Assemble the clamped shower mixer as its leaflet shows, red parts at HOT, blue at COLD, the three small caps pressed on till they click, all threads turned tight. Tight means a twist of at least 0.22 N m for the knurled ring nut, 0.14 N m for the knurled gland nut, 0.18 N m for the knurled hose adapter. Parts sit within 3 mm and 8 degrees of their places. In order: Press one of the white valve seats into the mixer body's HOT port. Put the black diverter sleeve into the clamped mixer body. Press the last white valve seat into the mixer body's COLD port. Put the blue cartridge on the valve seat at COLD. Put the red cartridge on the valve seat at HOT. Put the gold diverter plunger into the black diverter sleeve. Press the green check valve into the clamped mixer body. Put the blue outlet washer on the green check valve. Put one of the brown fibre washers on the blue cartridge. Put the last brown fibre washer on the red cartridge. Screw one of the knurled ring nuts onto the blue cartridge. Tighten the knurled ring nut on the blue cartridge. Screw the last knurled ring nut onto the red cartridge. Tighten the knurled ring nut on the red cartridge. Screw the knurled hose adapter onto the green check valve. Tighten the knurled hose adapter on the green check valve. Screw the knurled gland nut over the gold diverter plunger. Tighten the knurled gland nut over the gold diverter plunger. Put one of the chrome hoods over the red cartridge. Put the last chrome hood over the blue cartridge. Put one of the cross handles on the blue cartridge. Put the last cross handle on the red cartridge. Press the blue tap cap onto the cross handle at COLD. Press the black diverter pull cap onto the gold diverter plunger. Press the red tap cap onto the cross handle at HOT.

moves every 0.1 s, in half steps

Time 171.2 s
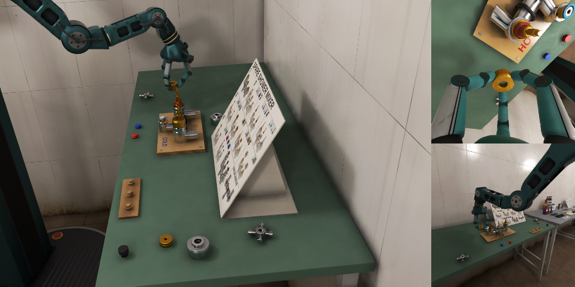C530 R457643606485599498402485485034t500475652i521512652m477513652e388592579

R523438425500516500500i475487486m525487486
R523448425500516500500i475487486m525487486
R519466433498514501500i475487487m525487487
R515486448498510501500i475487487m525487487
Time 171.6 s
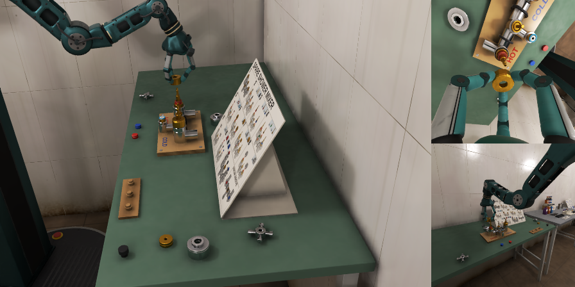C530 R462633590485599500401485497034t500475652i521512652m477513652e392590573

R510498469498506501500i475487487m525487487
R504500488i475487487m525487487
Ri475487486m525487486
Ri475488486m525487486
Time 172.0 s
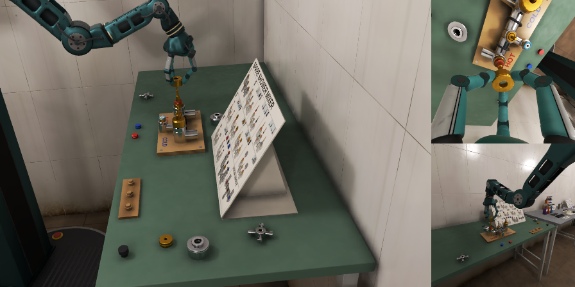C530 R463632586484599500401484499034t500475652i521512652m477513652e393590572

R500500500i475488487m525487487
Ri475488487m525487487
R499504498500502497500i474488487m526487487
R499508498499502496500i474488486m526487486
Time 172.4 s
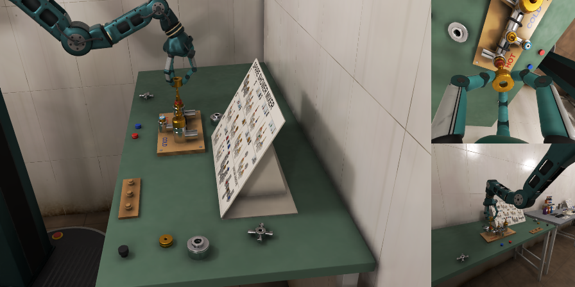C530 R463633586486599500401486500034t500475652i521512652m477513652e392590572

R497510500i474488486m526487486
R498512501i474488486m526488486
R500516500i474488486m526488486
R500522500i474488486m526488486
